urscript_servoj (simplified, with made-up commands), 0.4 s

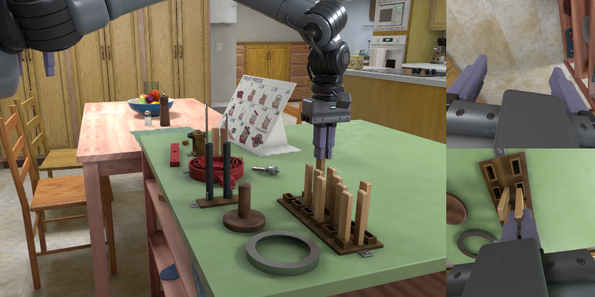R joints 117 37 107 80 59 27 120, 251 -750 138, 0 0 -100, 48 -87 0, 8. L joints 156 7 -138 120 -29 42 -162, 387 63 298, 0 0 -100, 0 -100 0, 94. Torso joints 563. Base. Camera -613 -698 380, 94 19 -27, 20 -98 0
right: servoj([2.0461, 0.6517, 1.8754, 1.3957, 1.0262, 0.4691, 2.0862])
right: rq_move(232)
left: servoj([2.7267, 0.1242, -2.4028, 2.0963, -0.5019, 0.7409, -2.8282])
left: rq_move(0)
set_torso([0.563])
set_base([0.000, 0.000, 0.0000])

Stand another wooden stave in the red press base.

right: servoj([2.1247, 0.5391, 1.8110, 1.4623, 1.0782, 0.5300, 2.1057])
right: rq_move(254)
set_base([0.000, 0.000, -0.0003])
